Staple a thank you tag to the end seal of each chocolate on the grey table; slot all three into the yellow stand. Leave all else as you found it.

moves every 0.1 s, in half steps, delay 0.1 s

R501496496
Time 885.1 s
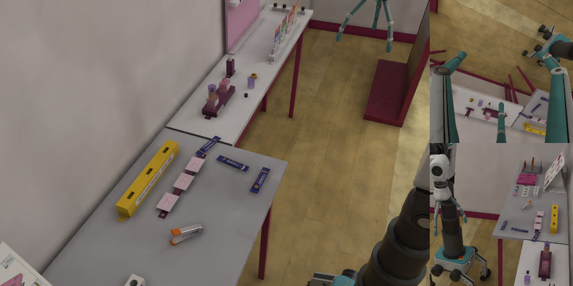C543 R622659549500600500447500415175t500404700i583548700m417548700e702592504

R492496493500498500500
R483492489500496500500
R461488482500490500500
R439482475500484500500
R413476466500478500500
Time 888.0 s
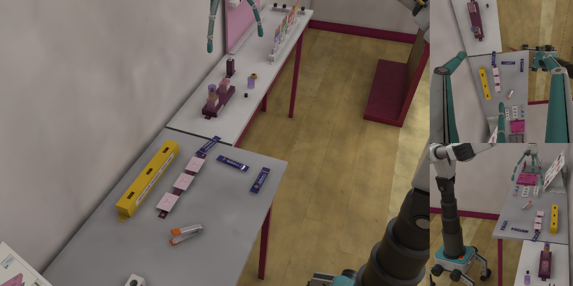C543 R499628503501600499550499413175t500404700i583548700m417548700e588579509

hold
hold
hold
hold
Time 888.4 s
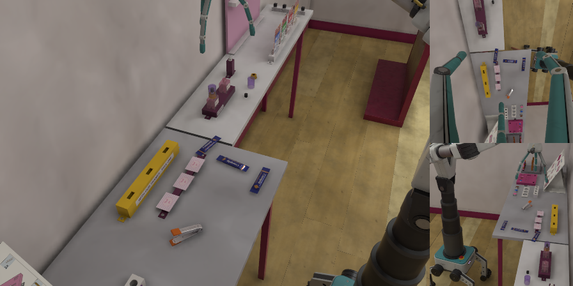C543 R495627502500600500553500415175t500404700i583548700m417548700e584579506

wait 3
R503496493
R502494491
hold
hold
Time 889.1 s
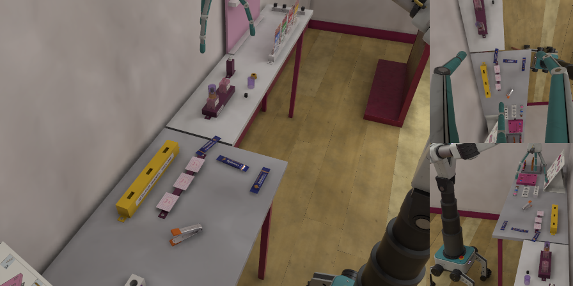C543 R495627502500600500553500415175t500404700i583548700m417548700e584578506

hold
hold
B500499503
B500494511
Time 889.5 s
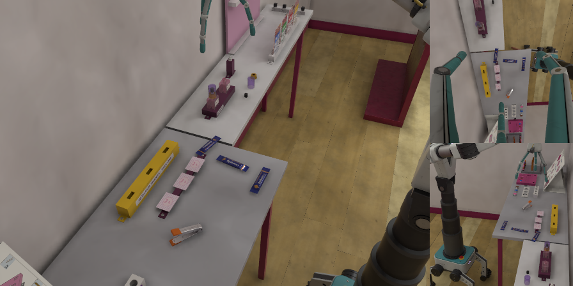C543 R495627501500600500553500415175t500404700i583548700m417548700e584578506

B499488524
B499481538
B499475550
B500469560
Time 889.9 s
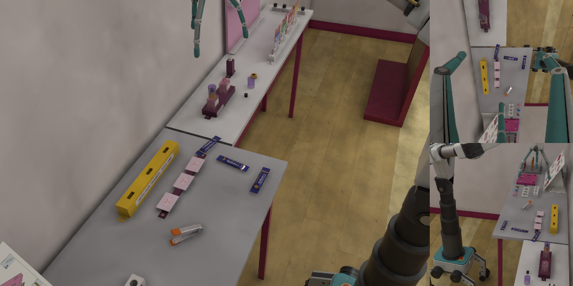C543 R489627495500600501560500420175t500404700i583548700m417548700e579578508

B500466567
B500464572
B500464575
R501498496 B500464575
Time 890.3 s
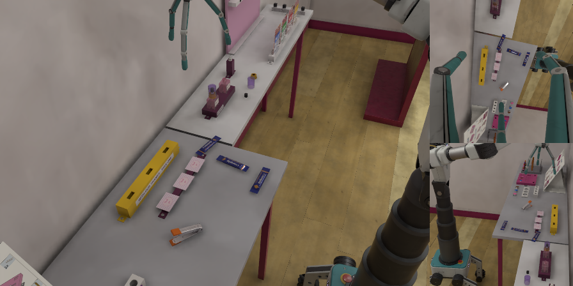C543 R478627482500600500573500432175t500404700i583548700m417548700e563579510

B500466571
B500468565
B500472557
B500477547
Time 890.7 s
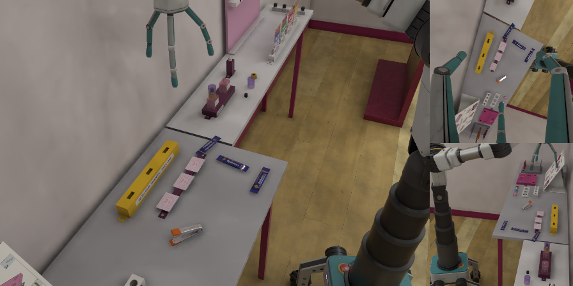C543 R468627462500600500587500451175t500404700i583548700m417548700e545578508

B500483535
B500490522
hold
hold
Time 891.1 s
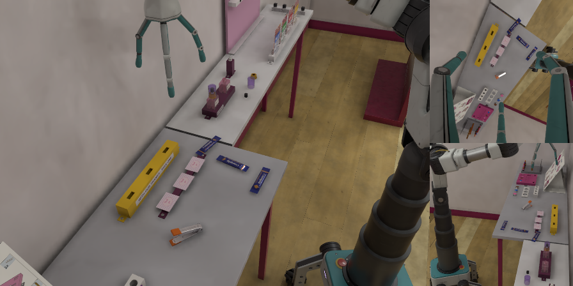C543 R465627453500600500591500460175t500404700i583548700m417548700e536578506

hold
hold
hold
hold
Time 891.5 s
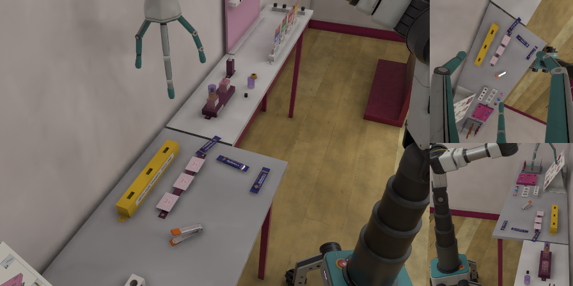C543 R465627452500600501591500459175t500404700i583548700m417548700e536578505

hold
hold
hold
hold
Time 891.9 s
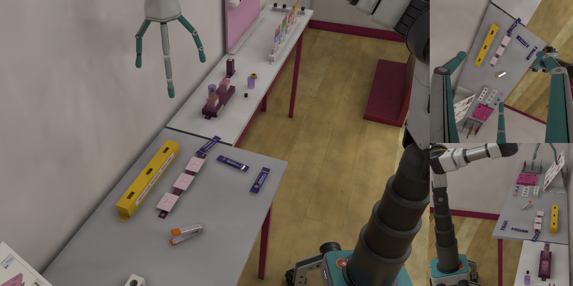C543 R465627453500600500591500459175t500404700i583548700m417548700e536578506

hold
R503502497e496516499
R503510497e493532497
R502520498e489550496
R502530498e489560498
R502538498e489568498
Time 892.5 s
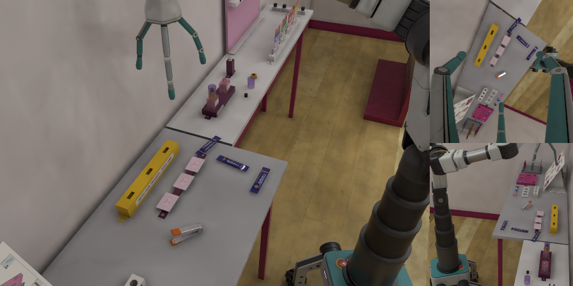C543 R465629453500600500591500459175t500404700i583548700m417548700e535583506

R503546497e489576498
R503556497e487584499
R502562498e488588501
R502568498e486590501
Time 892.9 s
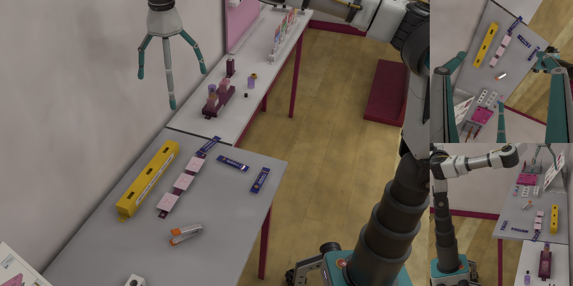C543 R465637453500600500591500459175t500404700i583548700m417548700e533595506

R502566500e488584503
R502558498e488578501
R503556497e486574503
R503556497e486576501
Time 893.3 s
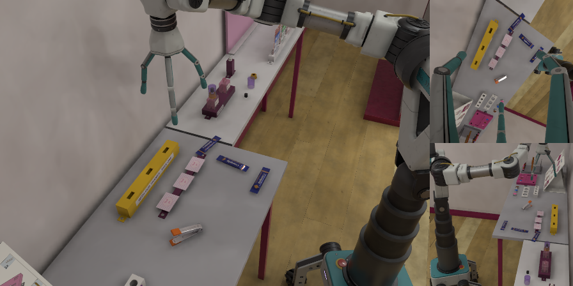C543 R464649453500600500591500459175t500404700i583548700m417548700e531610506

R502552500e486568503
R502552500e487564505
R502552498500500498500e489562505
R502548498e489556505
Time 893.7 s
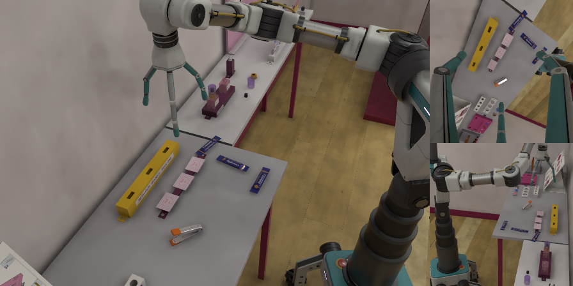C543 R464659453500600500591500459175t500404700i583548700m417548700e529622507

R502550498e489554506
R502546498e490550508
R503550497e488554511
R502552498e486558511
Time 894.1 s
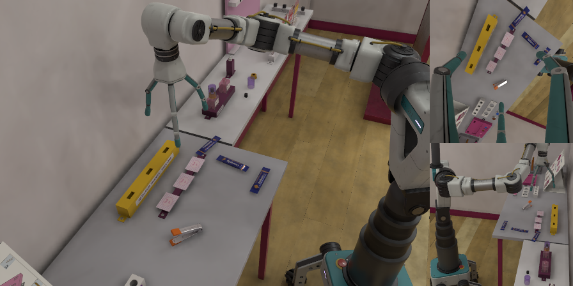C543 R464668452501600500591499459175t500404700i583548700m417548700e527631508

R502552498e486558511
R502550500e486556511
R504546499e486552511
R503544497e486550511
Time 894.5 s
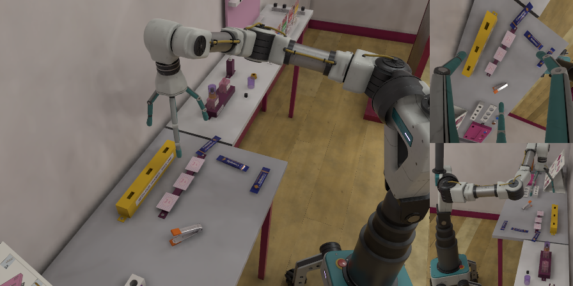C543 R464676452501600500591499459175t500404700i583548700m417548700e525641510

R502548498e484552510
R502548498e484552510
R502544498e484550512
R503546497e484552512
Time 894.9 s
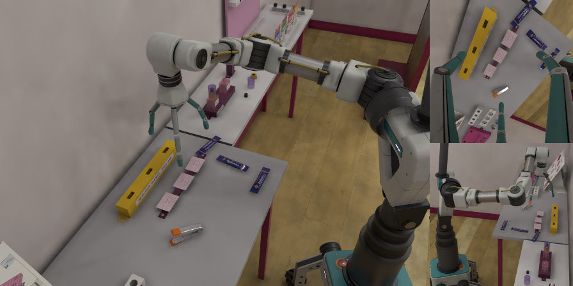C543 R464685452501600500591499459175t500404700i583548700m417548700e523650513

R503546497e484550512
R503542497e484548512
R504540499e484548512
R504540499e484546512
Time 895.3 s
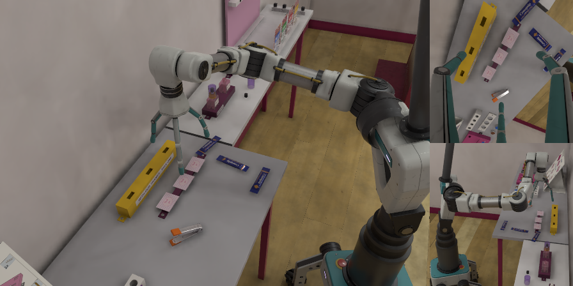C543 R464694452501600500591499459175t500404700i583548700m417548700e520658515

R502538500e484546512
R503538497e482546512
R503540497e480550513
R503542497e480552513
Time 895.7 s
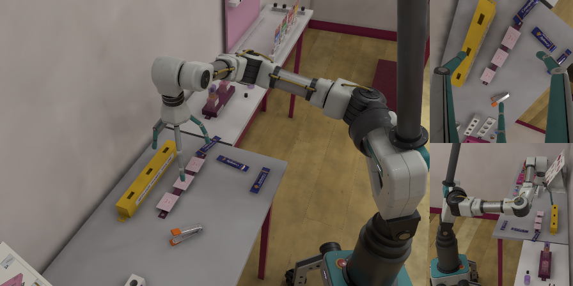C543 R464701452501600500591499459175t500404700i583548700m417548700e518666517

R504534499e480548513
R506524499500500502500e484538510
R506514499e487528507
hold
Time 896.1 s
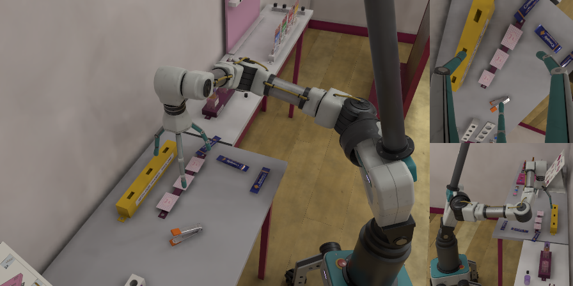C543 R464708453500600500591500459175t500404700i583548700m417548700e514673519

R505498497
hold
hold
hold
